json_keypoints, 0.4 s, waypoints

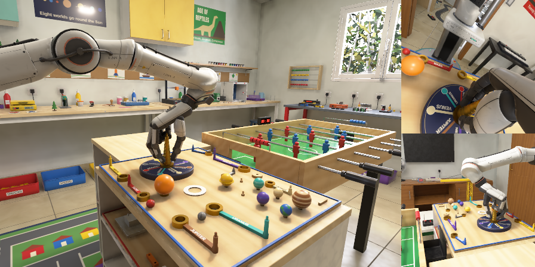R 662 52 842, 0 -1 -100, -95 32 0, 18, tips 21 48 176, 34 86 177, 9 87 178, -14 60 79, -31 59 72. Base. Camera 292 -677 1101, 56 80 -21, 82 -57 2
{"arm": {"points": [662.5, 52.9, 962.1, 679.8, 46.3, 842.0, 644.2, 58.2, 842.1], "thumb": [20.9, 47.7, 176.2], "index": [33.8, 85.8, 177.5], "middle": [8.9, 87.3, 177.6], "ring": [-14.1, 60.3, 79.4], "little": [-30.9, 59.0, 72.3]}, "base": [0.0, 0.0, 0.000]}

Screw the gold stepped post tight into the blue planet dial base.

{"arm": {"points": [661.7, 51.4, 962.5, 671.6, 45.4, 842.5, 652.2, 58.2, 842.5], "thumb": [24.7, 73.7, 167.2], "index": [31.9, 75.5, 173.6], "middle": [8.3, 74.6, 172.4], "ring": [-14.3, 60.7, 79.0], "little": [-30.3, 58.9, 72.2]}, "base": [-0.2, 0.5, 0.000]}
